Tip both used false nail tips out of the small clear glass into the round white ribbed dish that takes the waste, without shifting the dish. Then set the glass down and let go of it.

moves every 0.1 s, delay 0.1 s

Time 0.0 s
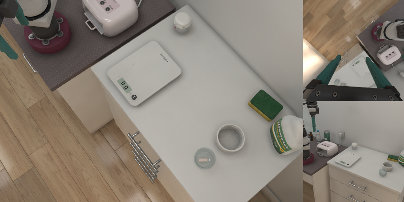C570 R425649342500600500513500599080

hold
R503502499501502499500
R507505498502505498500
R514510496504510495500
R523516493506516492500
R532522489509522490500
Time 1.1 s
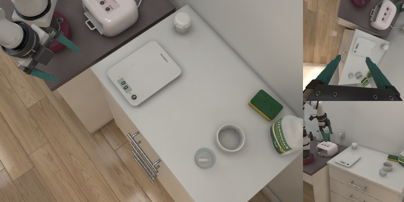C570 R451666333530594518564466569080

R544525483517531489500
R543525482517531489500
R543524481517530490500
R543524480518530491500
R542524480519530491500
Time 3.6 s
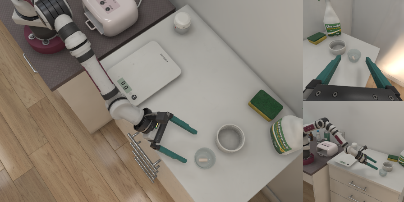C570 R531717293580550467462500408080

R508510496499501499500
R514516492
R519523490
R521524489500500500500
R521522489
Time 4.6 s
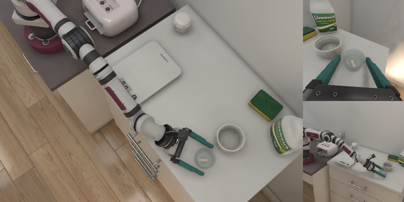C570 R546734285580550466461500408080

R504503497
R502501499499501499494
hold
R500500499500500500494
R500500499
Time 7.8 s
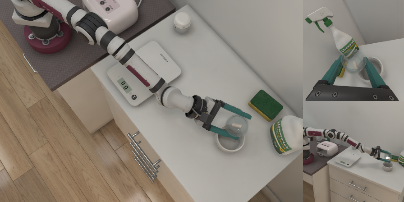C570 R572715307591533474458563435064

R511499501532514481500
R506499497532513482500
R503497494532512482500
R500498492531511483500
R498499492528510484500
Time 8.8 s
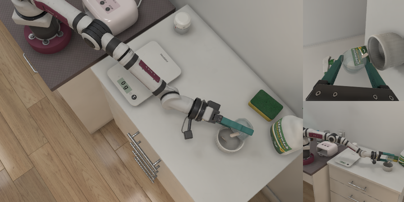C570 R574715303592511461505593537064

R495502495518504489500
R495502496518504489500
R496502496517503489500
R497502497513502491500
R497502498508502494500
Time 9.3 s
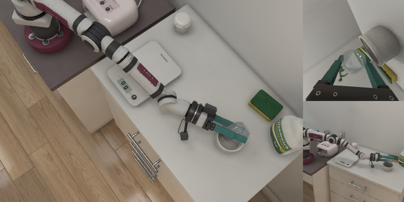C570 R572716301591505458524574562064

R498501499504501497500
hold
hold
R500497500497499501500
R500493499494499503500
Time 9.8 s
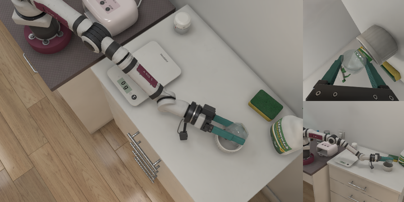C570 R571716301591504458527572564064

R500489498488497506500
R499485497483495510500
R497482496478494513500
R495484496473493515500
R494487495471493516500
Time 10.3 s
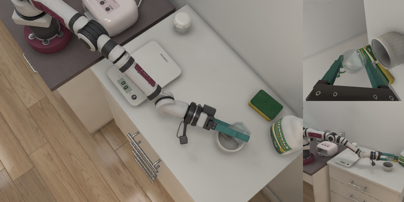C570 R570709299593508463508591541064

R493491495471493516500
R492495496471492517500
R491499496472492517500
R491501495472492517500
R491503496472492517500
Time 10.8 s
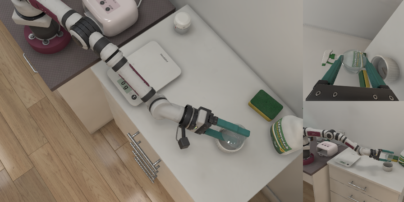C570 R566706297593521470473595482064

R490504495472492517500
R489506495472492517500
R489506495472491517500
R489507495472491518500
R489507495473490518500
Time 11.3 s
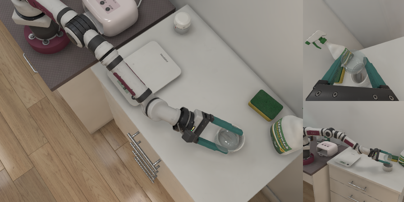C570 R560709294589535470454560434064

R488507494473490518500
R487508493473489518500
R484511490474489517500
R477522482480491514500
R473533476486493511500
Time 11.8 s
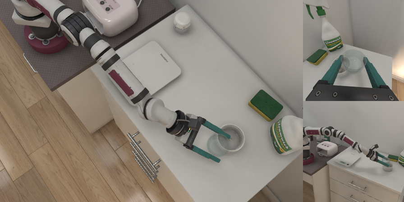C570 R553714290582546467457512410064

R480539481493496506500
R491539490
R497530496
R499520499
R500513500
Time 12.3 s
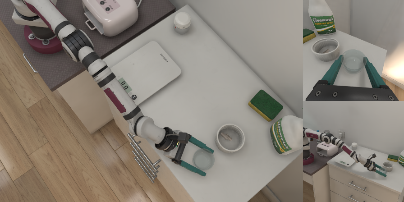C570 R546732283580549466461500408064

R500509500
hold
hold
hold
R500500500500500500517
hold
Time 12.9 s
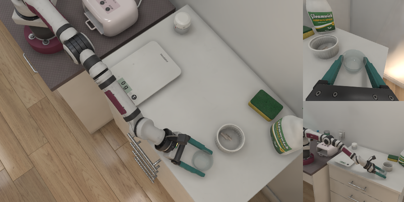C570 R546735283580549466461500408064

hold
hold
hold
R499499501
R496496502
R493493503
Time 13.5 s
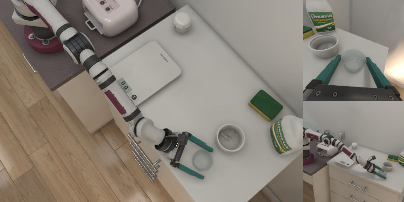C570 R546735283580549466461500408080

R489488504
R485484506
R482480508
R479476509
R478472509
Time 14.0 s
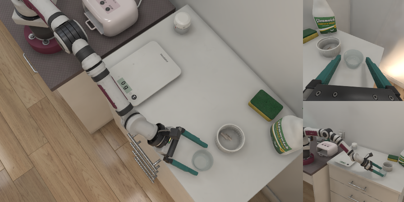C570 R539728286580549466461500408080

R479470509
R482474508
R487481506
R493489503
hold
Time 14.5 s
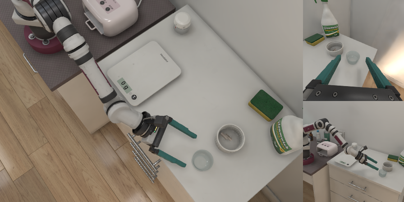C570 R529714290580549466461500408080

hold
hold
hold
hold
hold
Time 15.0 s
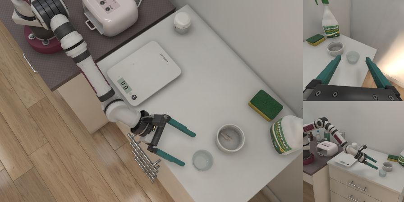C570 R529714290580549466461500408080

hold
hold
hold
hold
hold
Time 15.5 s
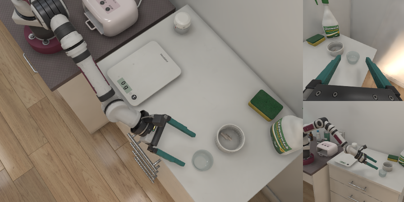C570 R529714290580549466461500408080

done
